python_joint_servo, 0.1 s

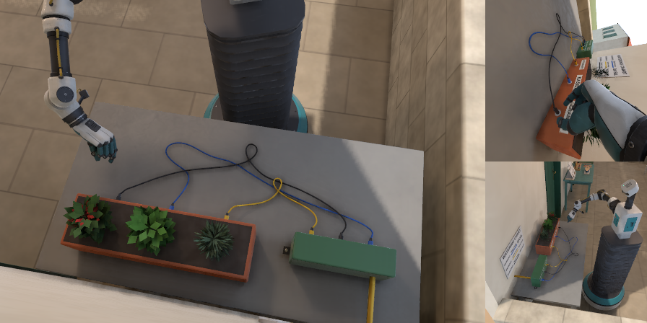R joints -24 84 84 141 -36 -127, 402 -545 937, 56 -19 -81, 33 94 1, 15, tips 15 26 125, 15 68 126, 7 44 74, -10 40 66, -22 39 60. Torso joints 429. Base. Camera 924 -144 2075, -36 2 -93, 16 99 -4
arm.servo_j([-0.412, 1.465, 1.464, 2.470, -0.630, -2.217])
arm.gripper.move(0.015)
arm.move_thumb(0.015, 0.026, 0.125)
arm.move_index(0.015, 0.068, 0.126)
arm.move_middle(0.007, 0.044, 0.074)
arm.move_ring(-0.010, 0.040, 0.066)
arm.move_little(-0.022, 0.039, 0.060)
torso.move(0.429)
base.move(0.000, 0.000, 0.000)

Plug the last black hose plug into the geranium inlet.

arm.servo_j([-0.227, 1.274, 1.459, 2.103, -0.728, -2.016])
arm.gripper.move(0.016)
arm.move_index(0.015, 0.069, 0.125)
arm.move_little(-0.021, 0.039, 0.060)
